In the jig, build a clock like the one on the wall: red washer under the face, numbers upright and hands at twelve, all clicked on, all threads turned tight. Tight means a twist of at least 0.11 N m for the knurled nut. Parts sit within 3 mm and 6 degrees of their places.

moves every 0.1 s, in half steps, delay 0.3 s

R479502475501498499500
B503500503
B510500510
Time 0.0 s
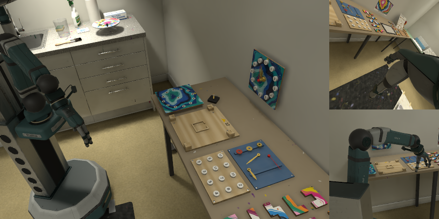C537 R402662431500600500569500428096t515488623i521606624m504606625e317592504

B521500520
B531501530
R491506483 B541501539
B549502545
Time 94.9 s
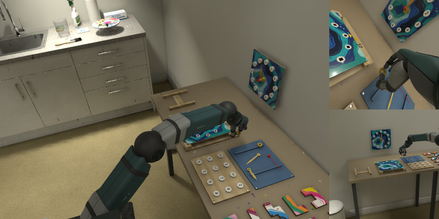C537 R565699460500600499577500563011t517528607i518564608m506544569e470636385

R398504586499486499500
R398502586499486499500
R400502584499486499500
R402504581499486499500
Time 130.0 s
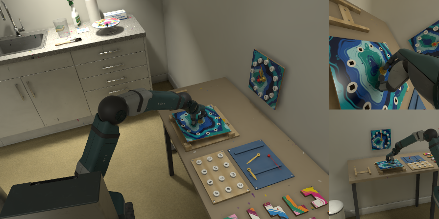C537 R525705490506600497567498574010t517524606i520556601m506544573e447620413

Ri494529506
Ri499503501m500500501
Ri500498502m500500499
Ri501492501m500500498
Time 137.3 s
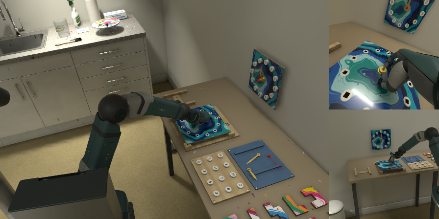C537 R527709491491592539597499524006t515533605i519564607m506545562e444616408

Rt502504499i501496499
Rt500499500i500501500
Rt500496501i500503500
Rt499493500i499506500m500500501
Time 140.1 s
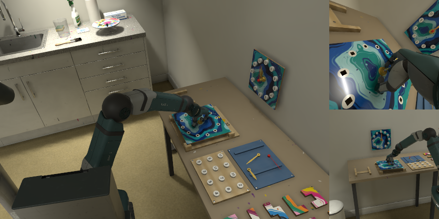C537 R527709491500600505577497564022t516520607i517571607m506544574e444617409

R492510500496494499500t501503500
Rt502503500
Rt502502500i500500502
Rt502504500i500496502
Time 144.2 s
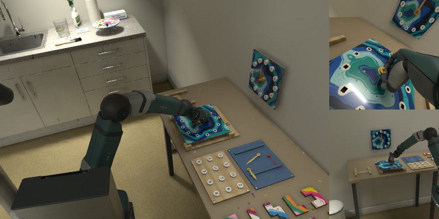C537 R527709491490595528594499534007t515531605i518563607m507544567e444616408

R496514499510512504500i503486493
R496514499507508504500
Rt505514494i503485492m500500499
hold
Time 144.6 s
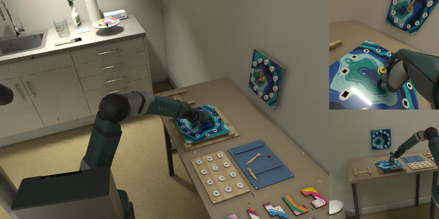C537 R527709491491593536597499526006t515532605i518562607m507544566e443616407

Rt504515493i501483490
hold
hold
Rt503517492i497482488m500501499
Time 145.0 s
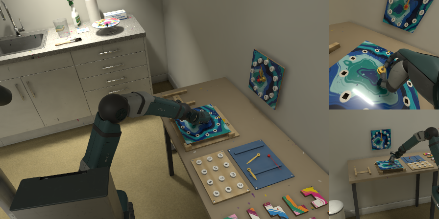C537 R527709490491591539597500522006t516532606i520563607m507544565e443616407

R497504500500500500500
R497504500t504518492i497480487
hold
R497506497t506519491i502480487m500500499
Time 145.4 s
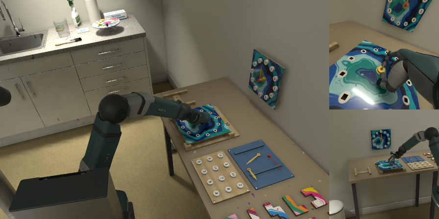C537 R527709490491591539598501522006t517532606i525562608m507544565e444616407

R498506496
R494500497
hold
hold
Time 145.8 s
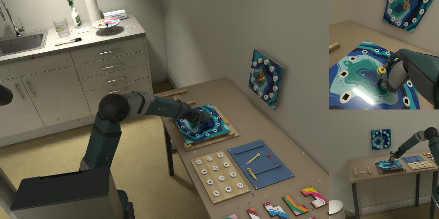C537 R527708491490591539598501522006t515532606i519562607m507545564e443616407

hold
R494500497
hold
hold
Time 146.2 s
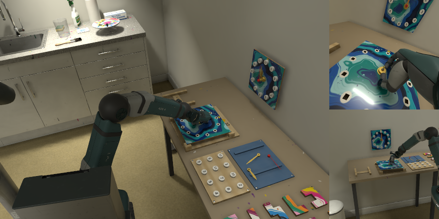C537 R527708491490592539598501522006t515532606i518562607m507545563e442615406

hold
R496500496t505514493i503485491
Rt502504498i501495498
Rt500499500i500501500
Rt500496500i500503500
Rt499493500i499505500m500500501
Rt500491502i499507500m500499505
R497500497t501495500i499507500m500498507
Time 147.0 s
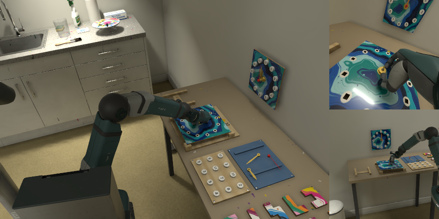C537 R527708491490591539598501522006t515532606i518563608m507545563e442615406

Rt502497500m500499507
Rt502499499i500501500m500500506
Ri500498500
hold
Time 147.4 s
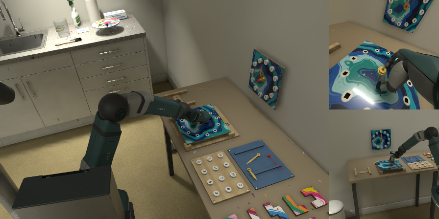C537 R526708491490591539598501522017t515525607i517570608m507544568e442615406

Rm500500501
hold
R496502499499498499500
R499508501496492496500
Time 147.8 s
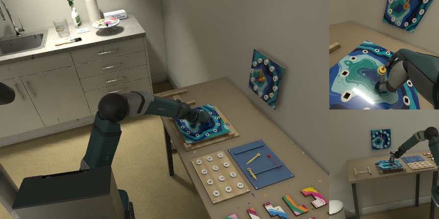C537 R527708490490591539598501522018t517524606i517570608m507544574e442615406

R500512503490486493500
R500512503486482492500
R497510503481478491500t499500501
R497510503481476491500
R497510503483476489500t497500502i500501501
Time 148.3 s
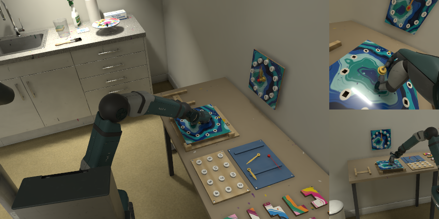C537 R527709491491593535596499527018t518524606i517569607m507543574e443616407

R499510501483474489500
R497510500481474488500t496500502
R496510502483474489500
R496510502483474489500t496500502
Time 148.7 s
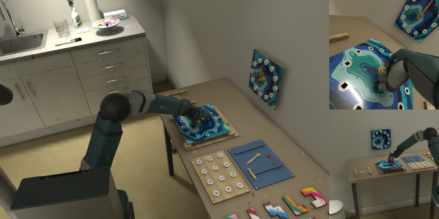C537 R527709491493597522590497543018t519524606i517569608m507543574e444617408

R494510500483474489500t496500502
R493510502483474489500i500501500
R492510500484474491500t498499501
R492510500486478492500
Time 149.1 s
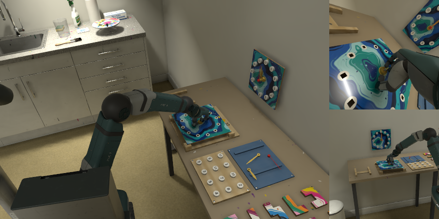C537 R528709491498600508580497560017t517524606i517569607m507543574e445618409

R493510499491486495500
Rt500498501
Ri499501502
Rt501498500
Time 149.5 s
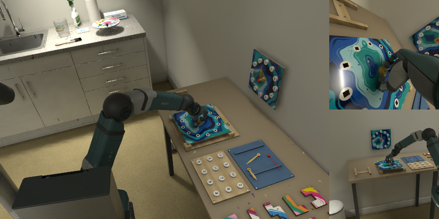C537 R528709491504600497568499573016t515525607i517570606m507543574e445618410

Rt502504500i500497502
Ri500496502
Ri500496501
Ri500496501
Rt501502500i500496501
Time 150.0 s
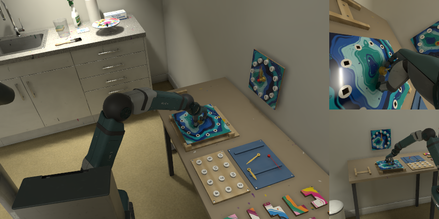C537 R528709491506600496566499575015t516526607i517569607m507543574e445618410

hold
Rt501498500i500501501
Rt501506497i501493498m500500499
Rt502514493i503487494m500500497
Rt502517491i503483492
Rm500500497
Rt502518491m500500497
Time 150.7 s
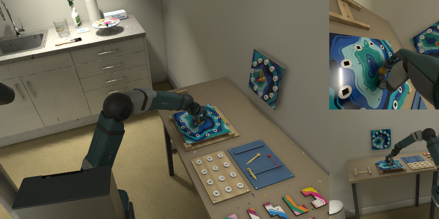C537 R528709491506600496566499575010t517529606i518565606m507543574e445618410

Rt502519491i503484494m500500497
Rt502519490m500500497
hold
R494512497499502501500t502520489i502483492m500500497
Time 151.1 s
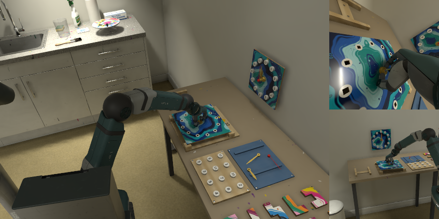C537 R528709491506600496566499575008t517530606i518563605m507544570e445618410

R494512497502506504500
R494512497504510504500
R494512497506512505500t501520488m500501498
R494512497504512507500
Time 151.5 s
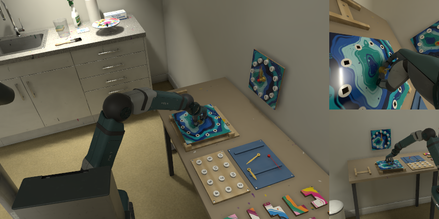C537 R528709491506600496567499574008t518530607i520563606m507544567e445618410

R494512497504514507500
R494512497506514508500
R494512497506514508500
R497512497504514507500t505520488m500501499
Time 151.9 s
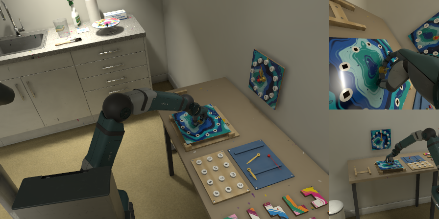C537 R528709491502600500573499569008t517530607i524562606m507544564e445618410

R497512497506512505500
R497512497507514507500
R497512497507514507500
R497512497507514507500t507520488i497482490
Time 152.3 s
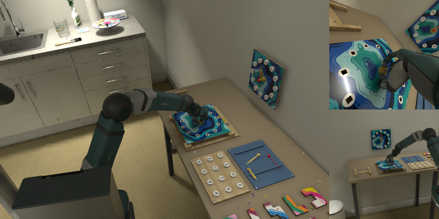C537 R527709491497600505579499561008t516531607i524562606m507545564e445618410

R497512497507514507500
R498512496507514507500
R500512494509516505500
R500514494510516507500
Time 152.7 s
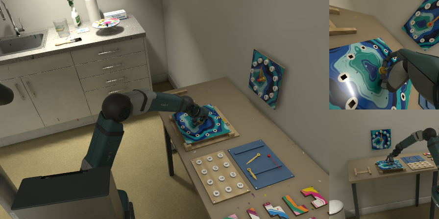C537 R527709491494599512584499554008t514531607i524563607m507546563e445617409

R500514494510516507500t511520488
R500514494509516505500
R500514494509514505500
R500514494510516507500
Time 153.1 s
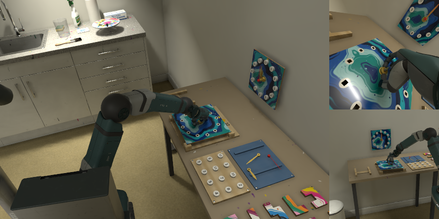C537 R527709491492598519589499546008t513531607i522563607m507546563e444617409

R500514494510516507500
R500514494510514507500
R501514493510514504500
R500514492512514505500
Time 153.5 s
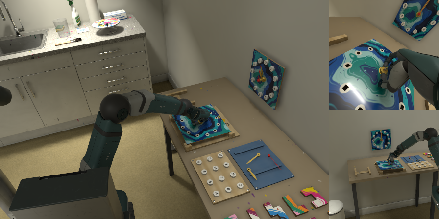C537 R527708491491596527593499537008t514531606i522564608m507546563e444617409

R500516492512516505500t510520489i500481488
R500516492512514505500
hold
R500510492i502482489
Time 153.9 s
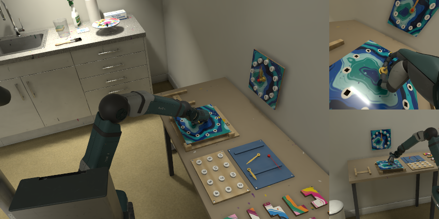C537 R526708491491593534596499529008t515531606i522564608m507546563e444617408

Rt502518490i503485492
hold
Rt499517491i501484491
Rt498520489i501481489
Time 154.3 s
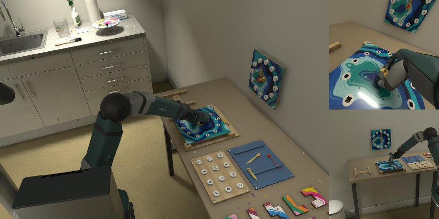C537 R527710492491592539597499523006t524532606i519561606m507546563e443616408

R496502496500500500500
R496502493t495519488
hold
hold
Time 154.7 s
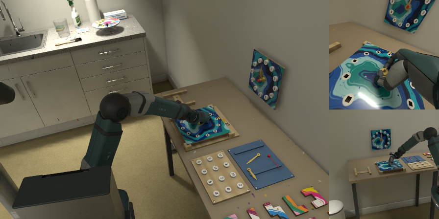C537 R527710492491591539597499523005t526533606i518561607m507546563e443616407

Rt497516491i503485491
Rt498506497i501494497
Rt500499500i500501500
Rt499496501i497503500
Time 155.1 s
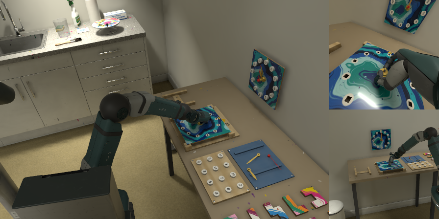C537 R527710492492592539597499524005t526534607i518561608m507546563e443616407

Rt499494501i498505500
Rt496491501i498509500m500499505
Rt492491500i498509500m500499506
R494502500t492495499m500500506
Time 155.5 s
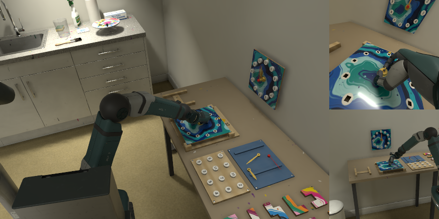C537 R527710491492592539597499524007t527532607i519562607m507546563e443616407

Rt495499499m500500506
Rt495501499m500499505
Rt497503499i500498500
Rt498507498i501493498m500499500
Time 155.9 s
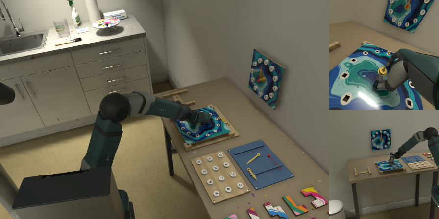C537 R527710491491592539597499523020t521523607i517571607m507545568e443616407

Rt500511497i502489497m500500497
R497502497t500510498m500500497
Rt499495502i499504502m500500502
Rt499493502i499506502
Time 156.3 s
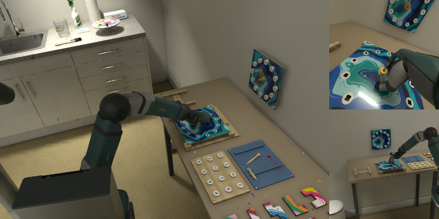C537 R527710491491591539597499523016t518525605i517570607m507544573e443616407

Rt499491502i499507502
Rt499493502
Rt499494502i500500501
Ri500499500
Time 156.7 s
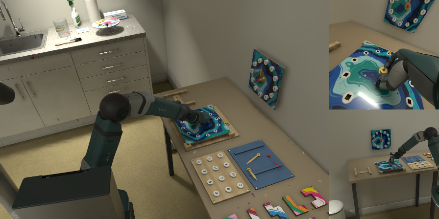C537 R527710491491592539597499523013t517527605i517567607m507543573e443616407

R497502497496496499500
R497504497491488495500
R497502497486482492500t498499501
R496502499483478489500
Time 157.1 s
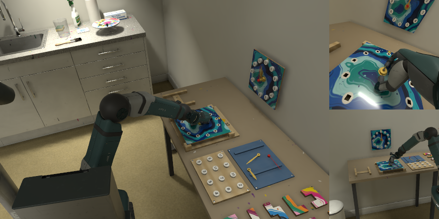C537 R527710491491592539597499523019t517522607i517570608m507543574e443616407

R497502500483476489500t497500500
R496504499483476489500t497501500
R496504502483474489500t497501500
R496504502483474489500t498502500
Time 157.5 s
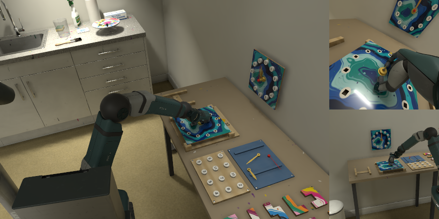C537 R527710491492595529594497535021t518521607i517570608m507543574e443616408

R496504502483474489500
R494502500481474491500
R493502502483474489500
R494502503484474491500t499501500
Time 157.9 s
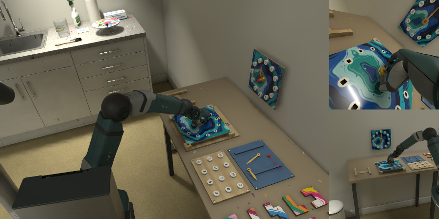C537 R527710491496599515586496551019t516522607i517570608m507543574e444617409

R496502502484476491500
R496500502486478492500
R494500500491486495500t501500499
R494500500497494497500t501500500
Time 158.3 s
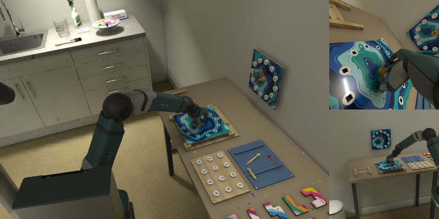C537 R527710490501600502574498567018t516524607i517570608m507543574e445618410

hold
hold
Rt501499500i500500501
hold
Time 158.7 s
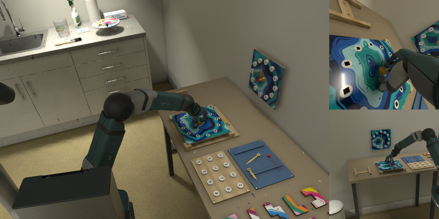C537 R528710490505600495566500575017t516524606i517570607m507543574e445618410

hold
R496502499
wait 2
Rt500505500i500495500
hold
Ri501495500
hold
Rt500502500i500501500
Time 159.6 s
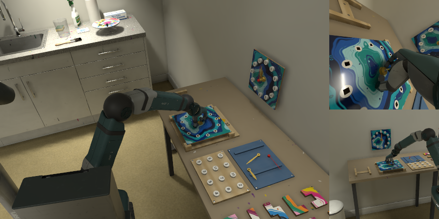C537 R527710491505600495566500575015t517526606i517567608m507543574e445618410

Rt500499500i500499500
Rt500501498i500495498
Rt501508496i502488495m500500497
Rt501512495i502486494
Rt501508497i502490496m500500497
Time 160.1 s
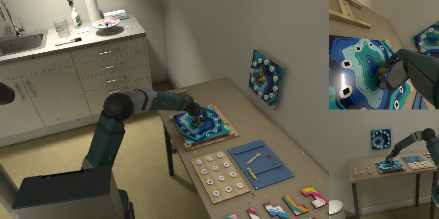C537 R527710491505600495566500575011t517529606i518566607m507543574e445618411

Rt501510496i502490496m500500497
Rt501511496i502489496m500500497
Rt501512495i502488495m500500497
Rt501513495i502487495m500500497
